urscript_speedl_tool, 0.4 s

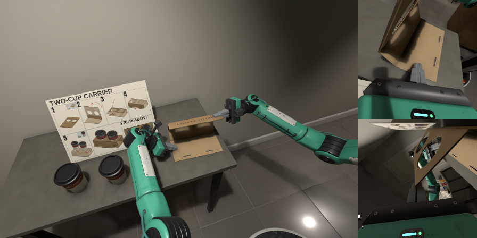R 130 530 526, -87 -11 -48, 7 94 -34, 2. L -60 671 474, 71 66 23, 40 -12 -91, 0. Base. Camera 689, -4 71 70, 100 6 0

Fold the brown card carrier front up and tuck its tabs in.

speedl(in_tool([-0.029, 0.052, 0.010, -0.22, 0.00, -0.70]), a=5) # right
rq_move(255) # right
speedl(in_tool([0.000, 0.000, 0.000, 0.00, 0.00, 0.00]), a=5) # left
rq_move(255) # left
set_base([0.000, 0.000, 0.000])
